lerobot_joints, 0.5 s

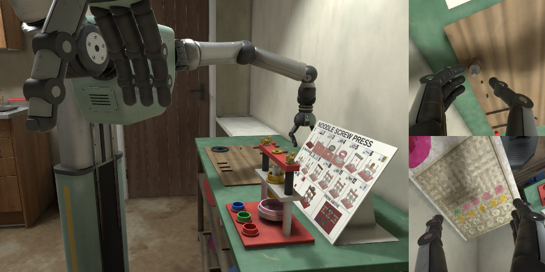R joints 4 138 -11 102 -73 46 12, 376 -545 440, 0 0 -100, 0 100 0, 126, tips 0 -75 145, 23 74 147, 0 74 147, -23 74 147. L joints 102 58 -130 57 -67 22 95, 538 607 127, -1 0 -100, -100 -6 1, 44, tips 0 32 145, 23 -30 147, 0 -30 147, -23 -30 147. Torso joints 749. Base. Camera 556 -786 469, -32 92 -22, 94 33 -1
{"right_j1.pos": 4.4, "right_j2.pos": 138.4, "right_j3.pos": -10.5, "right_j4.pos": 102.0, "right_j5.pos": -73.3, "right_j6.pos": 46.1, "right_j7.pos": 12.5, "right_grip.pos": 100, "right_thumb_x.pos": 0.0, "right_thumb_y.pos": -75.3, "right_thumb_z.pos": 145.1, "right_index_x.pos": 23.0, "right_index_y.pos": 73.7, "right_index_z.pos": 146.7, "right_middle_x.pos": 0.0, "right_middle_y.pos": 73.7, "right_middle_z.pos": 146.7, "right_ring_x.pos": -23.0, "right_ring_y.pos": 73.7, "right_ring_z.pos": 146.7, "left_j1.pos": 101.7, "left_j2.pos": 57.7, "left_j3.pos": -130.3, "left_j4.pos": 57.1, "left_j5.pos": -67.2, "left_j6.pos": 21.5, "left_j7.pos": 94.8, "left_grip.pos": 35, "left_thumb_x.pos": 0.0, "left_thumb_y.pos": 32.2, "left_thumb_z.pos": 144.8, "left_index_x.pos": 23.0, "left_index_y.pos": -30.0, "left_index_z.pos": 146.9, "left_middle_x.pos": 0.0, "left_middle_y.pos": -30.0, "left_middle_z.pos": 146.5, "left_ring_x.pos": -23.0, "left_ring_y.pos": -30.0, "left_ring_z.pos": 146.6, "t1.pos": 748.7, "forward.pos": 0.0, "left.pos": 0.0, "turn_left.pos": 0.0}

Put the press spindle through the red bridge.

{"right_j1.pos": 4.5, "right_j2.pos": 138.4, "right_j3.pos": -10.6, "right_j4.pos": 102.1, "right_j5.pos": -73.3, "right_j6.pos": 46.1, "right_j7.pos": 12.5, "right_grip.pos": 100, "right_thumb_x.pos": 0.0, "right_thumb_y.pos": -75.3, "right_thumb_z.pos": 145.1, "right_index_x.pos": 23.0, "right_index_y.pos": 73.6, "right_index_z.pos": 146.8, "right_middle_x.pos": 0.0, "right_middle_y.pos": 73.6, "right_middle_z.pos": 146.8, "right_ring_x.pos": -23.0, "right_ring_y.pos": 73.6, "right_ring_z.pos": 146.8, "left_j1.pos": 91.5, "left_j2.pos": 55.8, "left_j3.pos": -123.9, "left_j4.pos": 51.0, "left_j5.pos": -64.3, "left_j6.pos": 20.6, "left_j7.pos": 93.0, "left_grip.pos": 29, "left_thumb_x.pos": 0.0, "left_thumb_y.pos": 27.2, "left_thumb_z.pos": 144.8, "left_index_x.pos": 23.0, "left_index_y.pos": -24.0, "left_index_z.pos": 146.9, "left_middle_x.pos": 0.0, "left_middle_y.pos": -25.0, "left_middle_z.pos": 146.5, "left_ring_x.pos": -23.0, "left_ring_y.pos": -25.0, "left_ring_z.pos": 146.7, "t1.pos": 748.7, "forward.pos": 0.0, "left.pos": 0.0, "turn_left.pos": 0.0}
